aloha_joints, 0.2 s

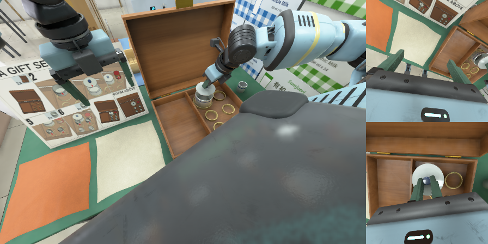R joints -31 98 57 129 72 -66 47, 462 -375 126, 41 3 -91, 6 -100 0, 19. L joints 142 7 -95 81 111 -91 74, 499 -26 259, 0 0 -100, 0 -100 0, 110. Torso joints 354. Base. Head -36 58. Camera 187 -41 490, 42 -31 -85, -59 -80 0
[2.473, 0.115, -1.657, 1.417, 1.935, -1.587, 1.290, 1.00, -0.548, 1.709, 0.986, 2.250, 1.252, -1.145, 0.824, 0.17, 0.354, 0.000, 0.000, 0.000, -0.636, 1.015]

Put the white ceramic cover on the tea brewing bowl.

[2.474, 0.116, -1.656, 1.418, 1.935, -1.586, 1.290, 1.00, -0.609, 1.716, 0.981, 2.251, 1.195, -1.102, 0.854, 0.12, 0.354, 0.000, 0.000, 0.000, -0.636, 1.015]
